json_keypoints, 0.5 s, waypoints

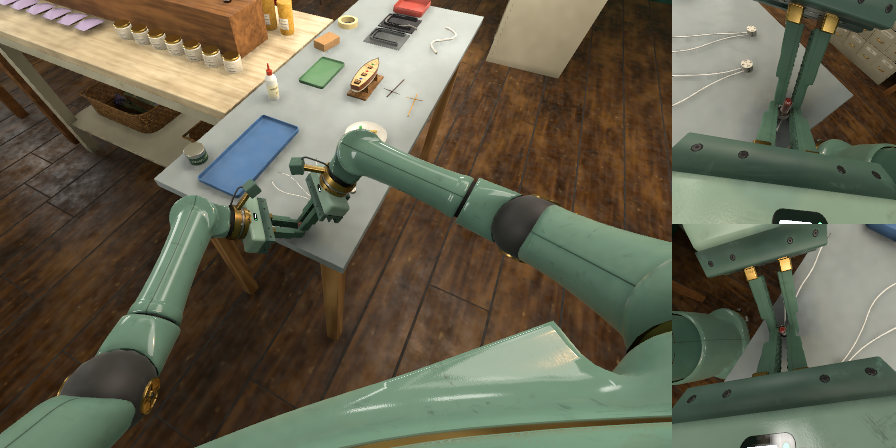R 505 -68 35, 1 54 -84, 100 -1 1, 9. L 506 -50 18, 0 -84 -54, -100 0 -1, 16. Camera 125 -21 587, 53 -17 -83, -30 -95 0
{"right": {"points": [503.1, -133.7, 135.9, 490.5, -68.4, 35.0, 519.1, -68.5, 35.4]}, "left": {"points": [505.2, 51.1, 82.6, 487.5, -49.7, 17.4, 523.6, -49.7, 17.6]}}

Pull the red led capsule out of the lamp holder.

{"right": {"points": [503.5, -133.5, 145.6, 495.0, -67.6, 45.2, 515.0, -67.6, 45.5]}, "left": {"points": [505.0, 50.9, 81.0, 495.5, -49.5, 15.3, 515.5, -49.5, 15.4]}}
